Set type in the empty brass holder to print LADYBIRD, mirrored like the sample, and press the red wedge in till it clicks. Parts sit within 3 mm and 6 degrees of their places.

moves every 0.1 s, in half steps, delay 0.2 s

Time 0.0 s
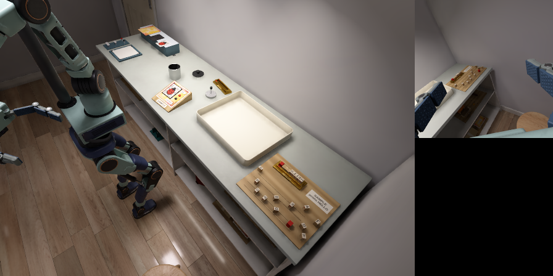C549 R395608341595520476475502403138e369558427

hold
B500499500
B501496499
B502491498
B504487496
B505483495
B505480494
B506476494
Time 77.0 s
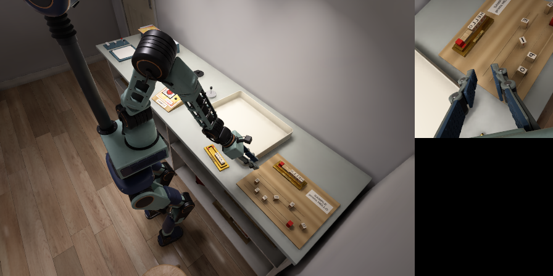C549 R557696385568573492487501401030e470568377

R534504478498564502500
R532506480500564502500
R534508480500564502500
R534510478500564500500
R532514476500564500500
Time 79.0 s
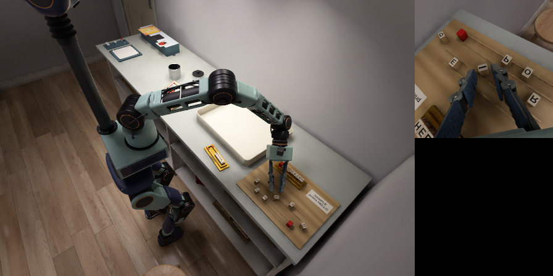C549 R581712364498572431400500502030e514607397

R500512490
hold
hold
R500498500500500500482
hold
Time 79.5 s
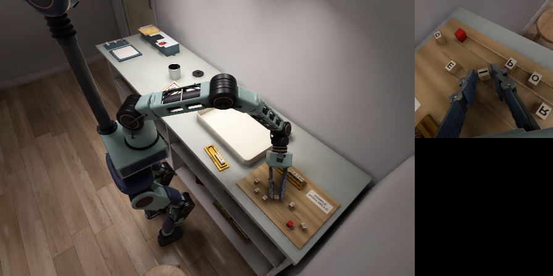C549 R581716360499572431400500502030e515610395

R500500500
hold
hold
R500500500500500500492
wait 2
R500478500
R496454504e484468492
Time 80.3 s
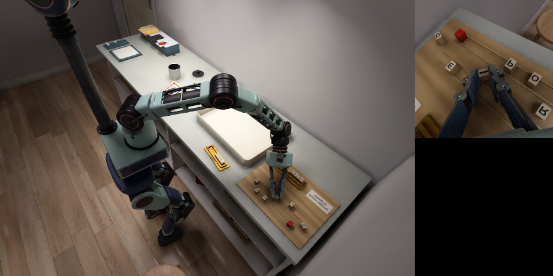C549 R581716360499572431400500502019e515610395

R478436520500498500500
R460434536500494502500
R442450556500488506500
R430474566498486508500
R424490570498484508500
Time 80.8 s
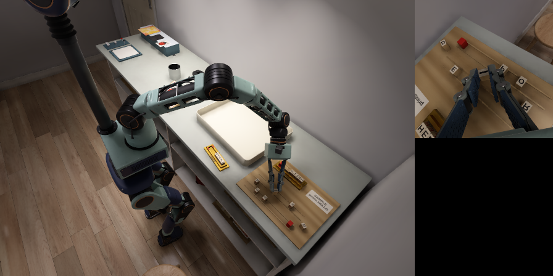C549 R575702365501572431400500498019e507594396

R422498572500484508500
R424500572500484508500e472466524
R424500572500482508500e474470526
R424500572498482508500e474474530
R422502572498482508500e476478532
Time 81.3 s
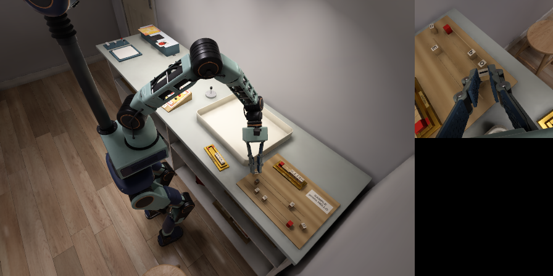C549 R554700385508572431402494481019e498582404

R422502572498482508500e480480534
R424500572498482508500e482482536
R424502572498484508500e484488536
R424504570498484508500
R428512566498484508500
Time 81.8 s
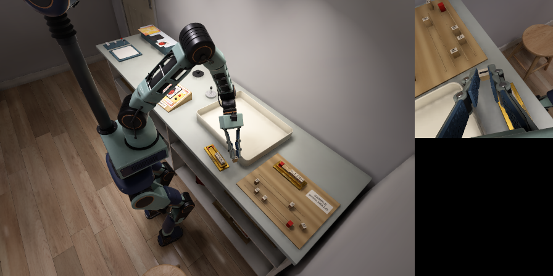C549 R535700402516571431407488466019e493577412

R436520562498486506500
R452524546498490506500
R468522528500494504500
R486512514
R496504504
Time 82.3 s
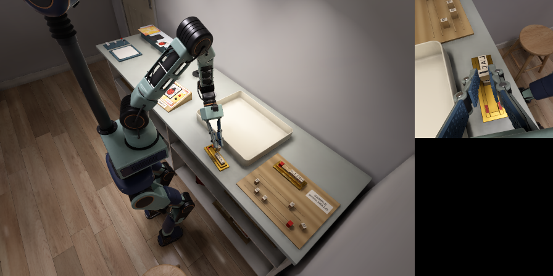C549 R517704419522570432413482453019e491578424

hold
hold
R502516500
R502532500e526528508
R502534502
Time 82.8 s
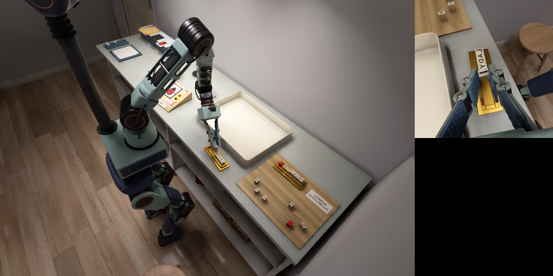C549 R515705421522571433414482452019e492579425

R500526500500500500500
R500516500
R504506502502500498500
R500504498506500492500
R496506496510500484500
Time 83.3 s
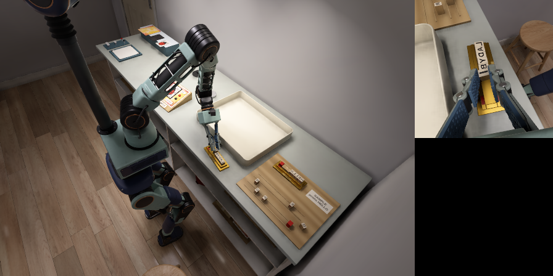C549 R515712421522570433414481453019e497585427

R496506496510500484500
R498504498506500490500
R496508496502500494500e492498516
R492512492500500494500e460488564
R494506492502500494500e420474600
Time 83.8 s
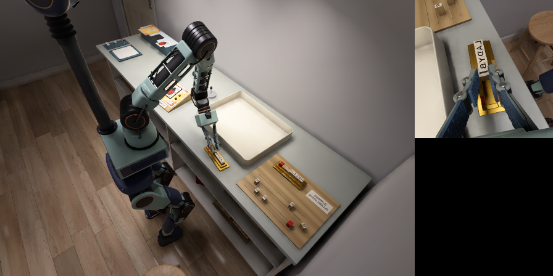C549 R514714420530572437413494452019e495583428

R498500498504502494500e414476592
R500502498504502496500e444492558
R502504500e478502528
hold
hold
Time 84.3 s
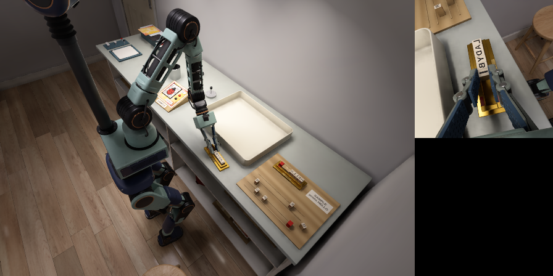C549 R514715420534572439412500452019e480579446

R502502498500500500511
hold
hold
R498500500
hold
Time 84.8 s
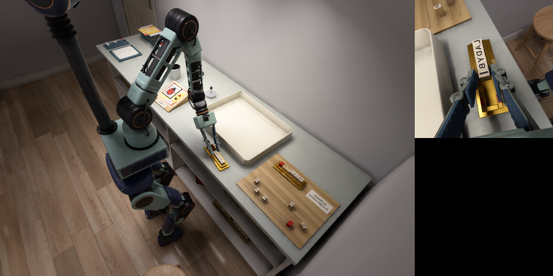C549 R514715419533572439412500452030e479579448

hold
hold
hold
R502478500
R506456496
R520442482500498500500
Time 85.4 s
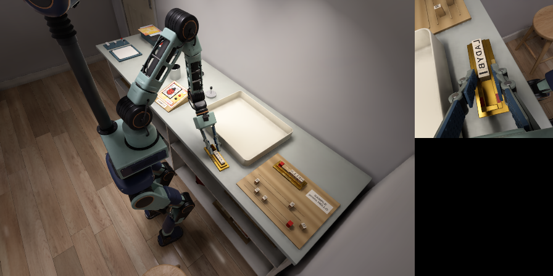C549 R514715419533572439412500452030e479579448

R540438466500498500500
R558454452502496500500
R570476442502494500500
R576490438500492502500
R578496436500492502500
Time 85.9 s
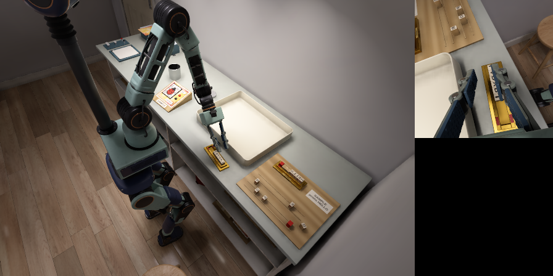C549 R524701411535573441414501450030e472569435

R578500436502492500500
R578504438502492500500
R572516442502492500500
R562524450
R546526462500496498500
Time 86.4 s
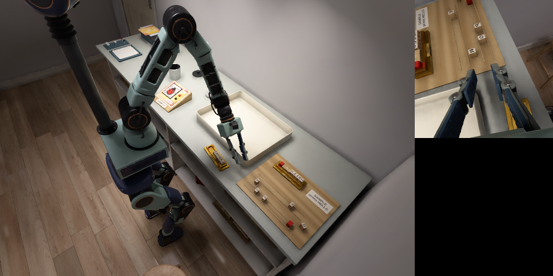C549 R547701392538574445418500443030e481571426

R530522476500496498500
R514514492
R504504498500498500500
hold
R500500500
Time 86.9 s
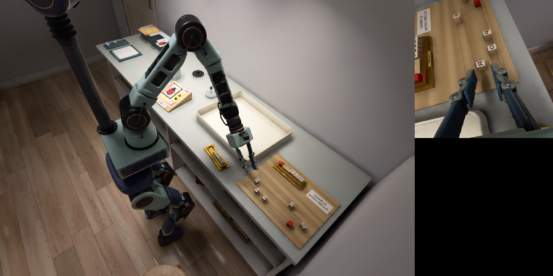C549 R554706386539574446419500442030e488576425

R502504500
R512516492
R522530480
R524534478
R520530480500498500500
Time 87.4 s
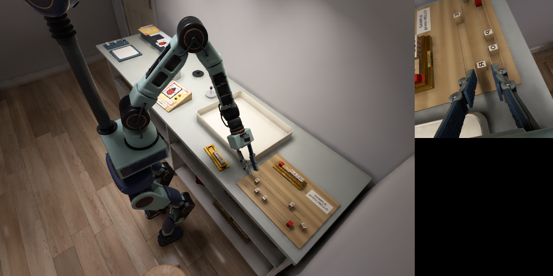C549 R556708385539574446419500441030e489577425

R516524484
R512520486
R506512490
hold
hold
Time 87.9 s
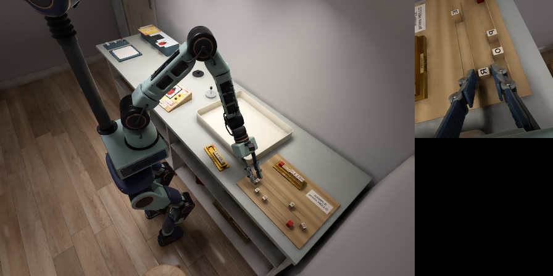C549 R561715380540574446420500441030e496584425

R500500502500500500482
hold
hold
hold
hold
hold
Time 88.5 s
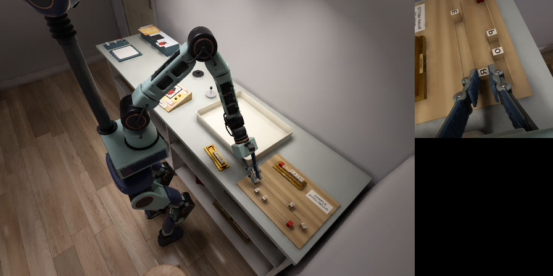C549 R561716380540574446420500441019e497584425

R500500500500500500492
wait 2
R500478500
R496454502
R480438518
R462436536498502502500
R444452552496504506500
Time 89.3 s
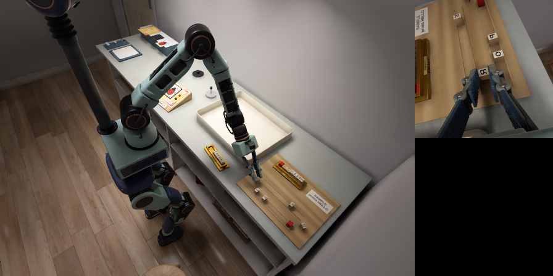C549 R560709380540574446420500441019e490577423

R432474564496506508500
R426490570494508508500
R424498572494508508500
R424502570494508510500
R424502570494506510500
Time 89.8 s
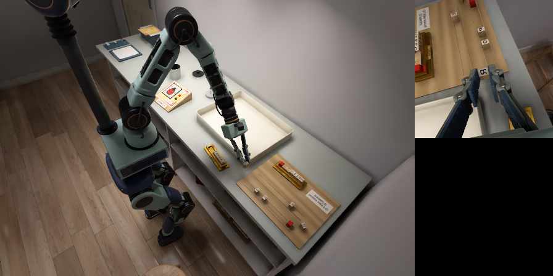C549 R545700394535574443418495444019e480571427

R424504572494506510500
R426506572494508508500
R430514568496508508500
R436522560496506508500e508518532
R450526544498504506500
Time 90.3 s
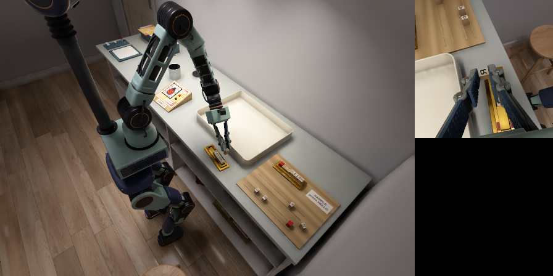C549 R523700416525573436415485450019e474571437

R470522528498504504500
R486512514
R496504506
hold
hold
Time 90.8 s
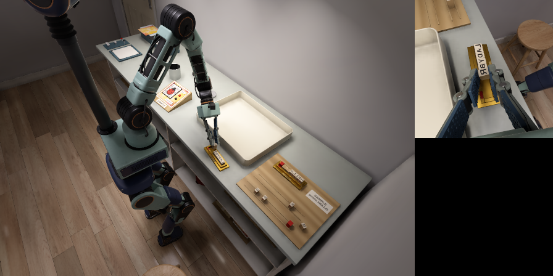C549 R513705424520572434414481453019e476574442

R500518500
R500532500500498500500
R502532500
R500526500
R502516500
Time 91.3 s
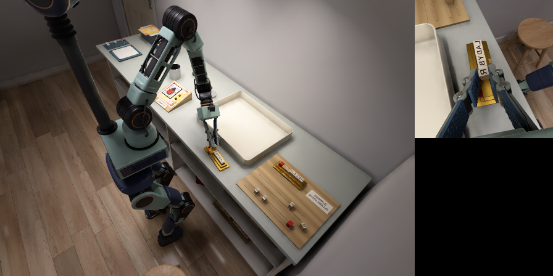C549 R513710424520572434414481452019e479578445

R504506502502500498500
R500504498506500492500
R496508494510500482500
R496510492512500478500
R496510494512500480500
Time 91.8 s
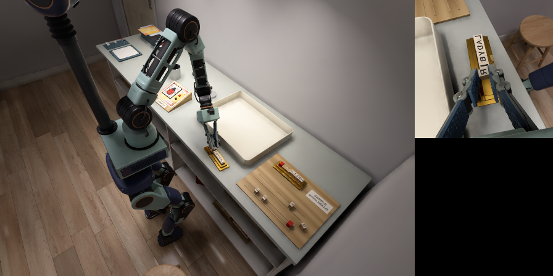C549 R513713424522573436414484452019e480579447

R496508496508500488500
R498508498
hold
hold
R500504498500500502511
